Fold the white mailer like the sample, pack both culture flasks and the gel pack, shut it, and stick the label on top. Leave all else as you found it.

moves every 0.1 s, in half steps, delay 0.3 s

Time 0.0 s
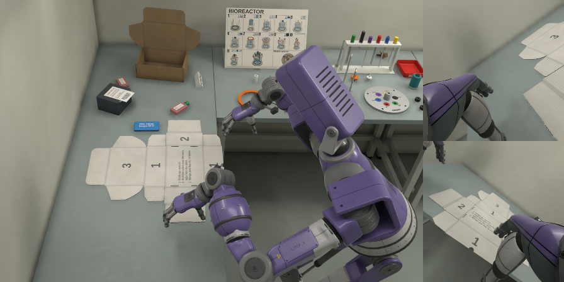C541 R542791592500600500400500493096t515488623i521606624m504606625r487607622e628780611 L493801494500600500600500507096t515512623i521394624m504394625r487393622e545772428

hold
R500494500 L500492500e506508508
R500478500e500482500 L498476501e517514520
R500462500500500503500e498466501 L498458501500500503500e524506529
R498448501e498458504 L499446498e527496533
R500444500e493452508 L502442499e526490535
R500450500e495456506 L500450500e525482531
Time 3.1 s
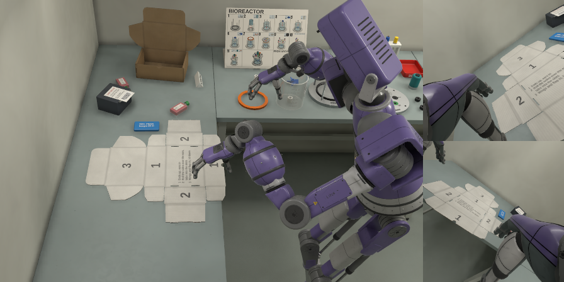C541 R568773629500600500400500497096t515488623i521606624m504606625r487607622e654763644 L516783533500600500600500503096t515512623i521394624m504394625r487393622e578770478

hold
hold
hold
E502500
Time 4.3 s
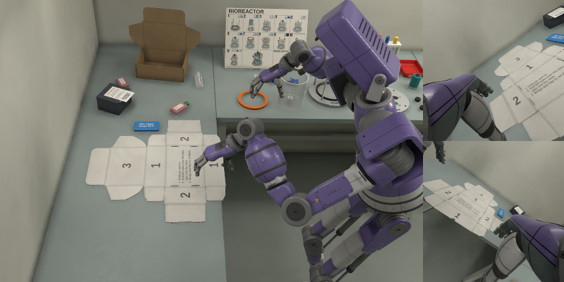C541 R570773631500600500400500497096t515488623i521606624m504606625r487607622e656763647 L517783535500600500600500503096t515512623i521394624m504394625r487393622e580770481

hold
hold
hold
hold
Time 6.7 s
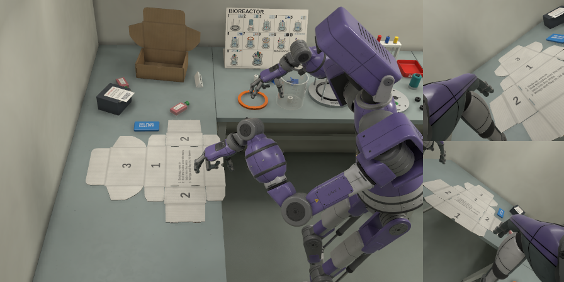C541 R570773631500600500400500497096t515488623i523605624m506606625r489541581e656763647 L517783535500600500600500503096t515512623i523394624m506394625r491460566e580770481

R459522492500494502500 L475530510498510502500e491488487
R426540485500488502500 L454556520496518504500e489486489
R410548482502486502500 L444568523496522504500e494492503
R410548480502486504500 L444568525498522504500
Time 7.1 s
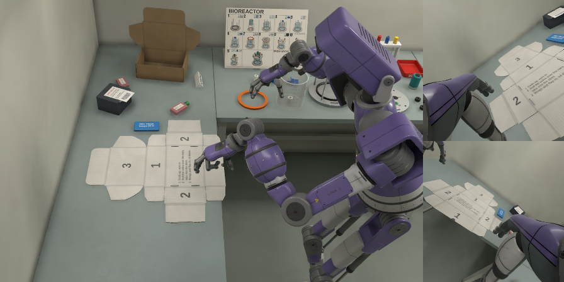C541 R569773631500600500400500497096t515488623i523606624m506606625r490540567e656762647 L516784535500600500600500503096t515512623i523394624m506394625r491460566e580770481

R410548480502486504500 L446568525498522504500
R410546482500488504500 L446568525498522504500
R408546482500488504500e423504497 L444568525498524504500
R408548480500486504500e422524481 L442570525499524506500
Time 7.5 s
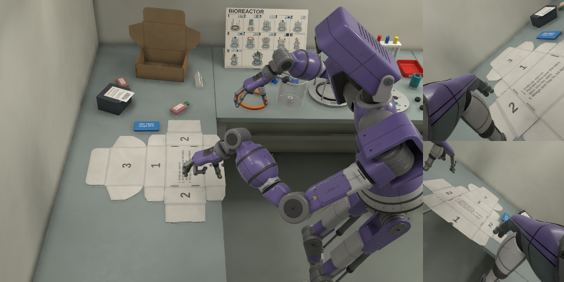C541 R552783627499600501401499487096t515488623i523606624m506606625r490540567e643758653 L505797540497600497599502488096t515512623i523394624m506394625r491460566e578768482

R408548480501486506500e423536469 L444568523497524506500
R410548480501486506500e422538459 L452562523496520504500
R410546480500486504500 L469534515500512504500e485474536
R410546478502486504500
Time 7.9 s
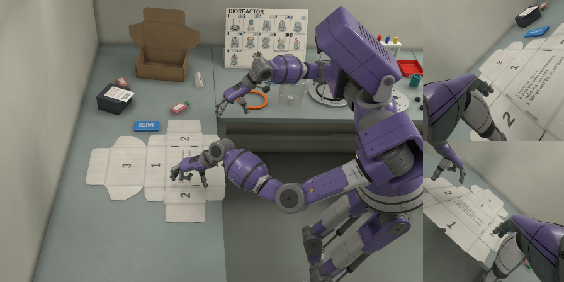C541 R533793624498600502403498478096t515488623i523606624m506606625r490540567e627758652 L493811545494600496596504472096t515512623i523394624m506394625r491460566e576765489

R410548478502486504500 L498504498
R408548479503486506500
R408548480501486506500
R410548480500488504500
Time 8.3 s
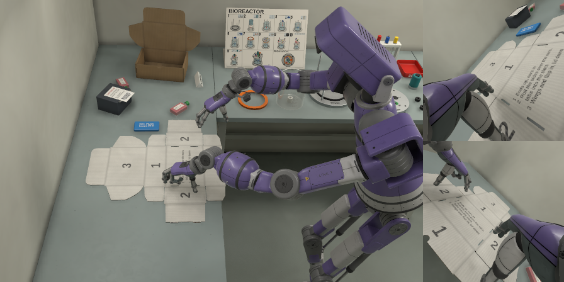C541 R514803620496600502405497468096t515488623i523606624m506606625r490540567e610765643 L486819548492600496593506463096t515512623i523394624m506394625r491460566e573760497

R412544480502488504500
R418542482502488504500
R449526487502492504500
R479510492
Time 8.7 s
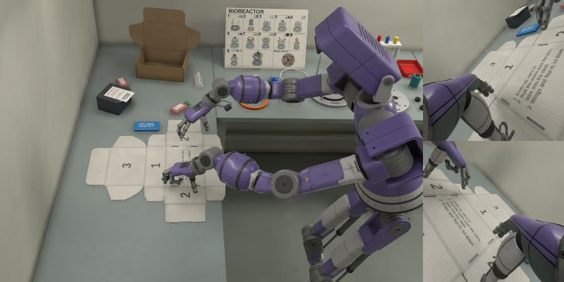C541 R495814616493600502409495459096t515488623i523606624m506606625r490540567e593767630 L486819548492600496593506463096t515512623i523394624m506394625r491460566e573761497

hold
hold
R500500500
hold
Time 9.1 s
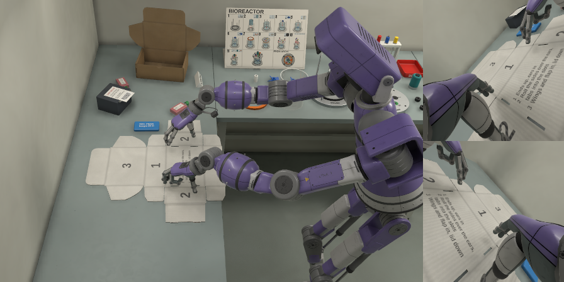C541 R483819613492600503412494453096t515488623i523606624m506606625r490540567e580762619 L486819548492600496593506463096t515512623i523394624m506394625r491460566e573761497

hold
L500500498
hold
hold
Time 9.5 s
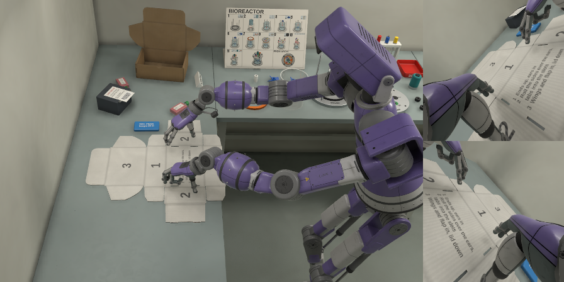C541 R483819613491600503412494453096t515488623i523606624m506606625r490540567e580763619 L486819548492600496593506463096t515512623i523394624m506394625r491460566e573761497

hold
R500520498 L498520500
R498540498 L498538498e498492518
R498542498 L498542500e496490518
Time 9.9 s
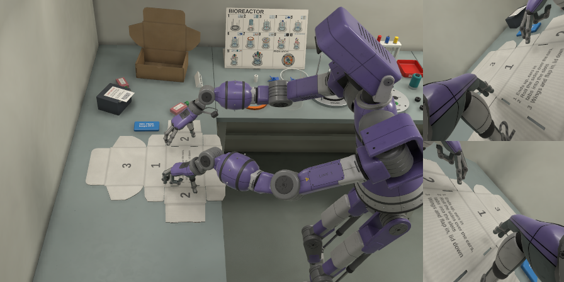C541 R483819613491600503412494453096t515488623i523606624m506606625r490540567e580763619 L486819547492600496593506463096t515512623i523394624m506394625r491460566e573761497

R498528500 L498528500e497492514
R502516500 L500514500
R504510498 L503508494
R514510483 L514508481
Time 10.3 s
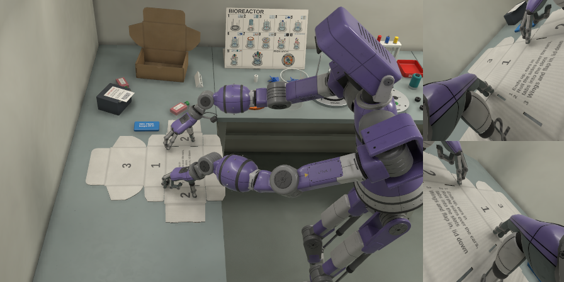C541 R483826613491600503412494453096t515487623i523606624m506606625r490540567e578763616 L486826547492600496593506463096t515513623i523394624m506394625r491460566e572759500

R529510465t502502501 L527510461
R538508456 L533510449
R540508452t507502501 L537510446
R538508450t508502501 L537510446
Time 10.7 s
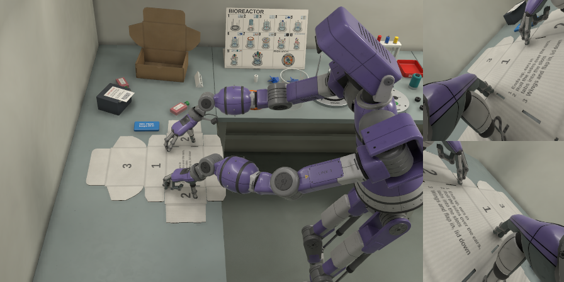C541 R484826610491600504412494453096t511487622i523606624m506606625r490540567e579764616 L488826546492600496593506463096t516511624i523394624m506394625r491460566e573760498

R536508450 L535510448t498502499
R538508450t508503502 L535508448t497501499
R538508452t508504502 L535508448
R538508452t508504502 L535508446
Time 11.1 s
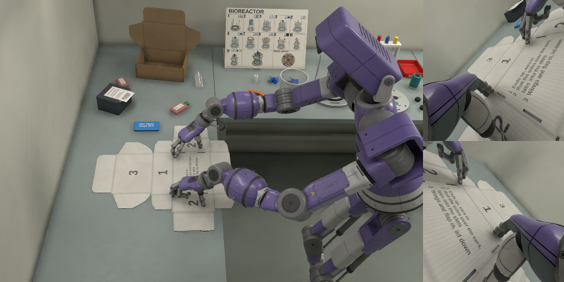C541 R492826601491600504412494453096t512486622i523606624m506606625r490540567e588771620 L495826536492600496593506463096t517512623i523394624m506394625r491460566e577766482

R536508452t507505502 L533508449t498500500e526506439
R538508450t507504502 L535508448
R538508452 L536508450
R540508450 L537508448
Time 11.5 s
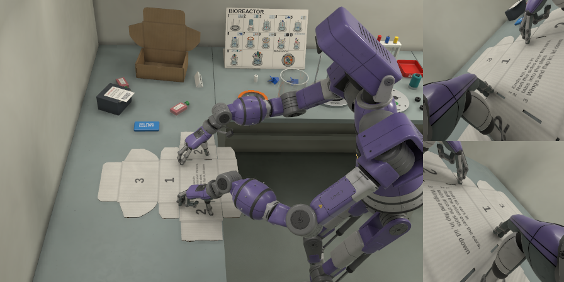C541 R499826591491600504412494453096t514487623i523606624m506606625r490540567e594775620 L502826526492600496593506463096t515513622i523394624m506394625r491460566e583769470

R538508450 L537506448
R538508450 L535506448t500499500
R536510454 L534506455t501499500
R523510470 L521506470t501498500
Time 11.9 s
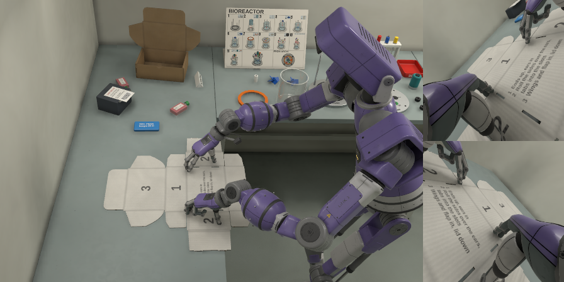C541 R506826581491600504412494453096t516488623i523606624m506606625r490540567e599779619 L510826516492600496593506463096t514513622i523394624m506394625r491460566e588770458

L509506487
Lt501499500
Rt505504501 Lt501501499
R504504498498500500500t502505502i500494501m500497500 L504500500t501494501i500506501m500503500
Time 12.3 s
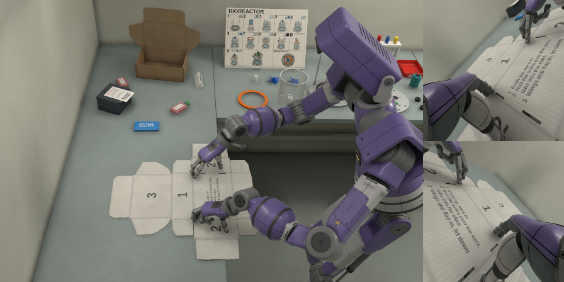C541 R512826574491600504412494453096t516487623i523606624m506606625r490540567e603783617 L515827509492600496593506463096t514513622i523394624m506394625r491460566e594769449

R504488496498494500500t500509502i500489501m500492500 L515480507501500506500t501488502i500511501m500508500
R501472492498488500500t500513502i500486501m500488500 L530460519503498510500t501485503i501514501m500512500
R497470490500484500500t499514501i501488500m500488500 L556458539508496517500i501512500m500512500
R497482488502478498500t499510500i501489500m500488500 L579470555512496523500i500511500m500512500
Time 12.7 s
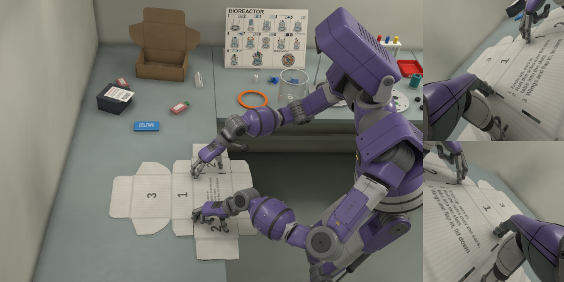C541 R512826574493600504412495452096t515489623i523601625m506604625r490540567e603782617 L516826509492600496593506463096t514510622i523399625m506396625r491460566e595769449

R497492486502472498500t499508499i500489500m500488500 L592480564515496527500t500497498i500511500m500512500e568544502
R499496484502468496500t500509499i500496500m500489500 L590484562513494527500t500492499i500505500m500511500e572546513
R497496484502466496500t500508500i500496500m500495500 L598494563515494529500t500490500i500504500m500505500e586552522
R497496484502466496500t500504500m501497500 L598504557515494531500t500495500m500503500e597550527
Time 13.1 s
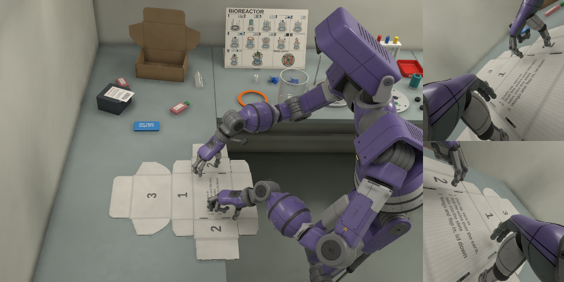C541 R512821572493600504420496441067t515505625i524585626m506588625r490540567e600780619 L528818518478598502592521466068t515496625i524415626m506412625r491460566e603774447

R497498484502466496500r500500499 L591518548513494529500t500499500i500501500e599544529
R496496482502466496500t500508499i499495499m500494499r500500498 L576530541512494525500t500489499i499507499m500507499r500500499e591534532
R496498482501466494500t500501500i500499500m500499500r499500500 L550548523510496519500t500498500i500500499m500501500r499500500e571522526
R496498482501468494500i500501500 L525558510507498513500i500498500e544512518
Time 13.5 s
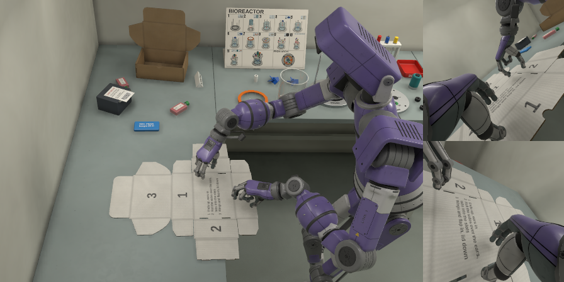C541 R511820568495600504437500422052t515513624i524579626m506581625r490540567e594776619 L547817531458590510586543473053t515488624i524421626m506420625r491460566e620784451

R495500484504470496500r500500501 L508542501r500500501
R495500484504470496500 L502518500500500502500
R495506484502468496500
R492512483502464496500
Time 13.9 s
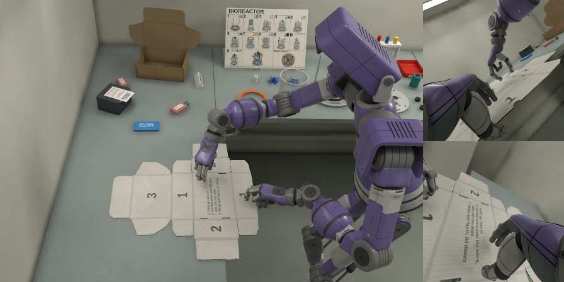C541 R510820564498600504461503408049t515515624i524579625m507579625r490540566e585771614 L556827536446583515580556479049t515485624i524421625m506421625r490460566e636789456

R488522483504464496500 L500500500
R488528483504466496500
R493530489502480498500
R497528494
